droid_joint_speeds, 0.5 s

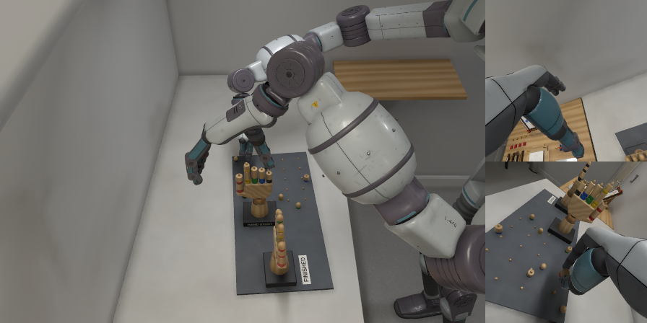R joints 65 51 -67 72 107 -63 -73, 717 -336 96, 1 0 -100, 18 98 0, 4, tips 21 41 153, 24 76 155, 9 54 85. L joints 87 33 -42 90 49 -101 35, 805 205 570, 0 0 -100, -100 0 0, 119, tips 22 14 152, 30 -130 154, 6 -130 154. Torso joints 555. Base. Camera 842 861 1215, -6 -72 -69, -99 14 -5

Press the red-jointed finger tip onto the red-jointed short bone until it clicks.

[0.24, -0.19, -0.03, 0.02, -0.10, -0.10, 0.31, 1.00, 0.001, -0.002, 0.001, -0.001, 0.002, 0.002, 0.000, 0.002, -0.008, 0.00, 0.00, 0.00, 0.00, 0.00, 0.00, 0.00, 0.00, 0.000, 0.000, 0.000, 0.000, 0.000, 0.000, 0.000, 0.000, 0.000, 0.000, 0.000, 0.000, 0.000]
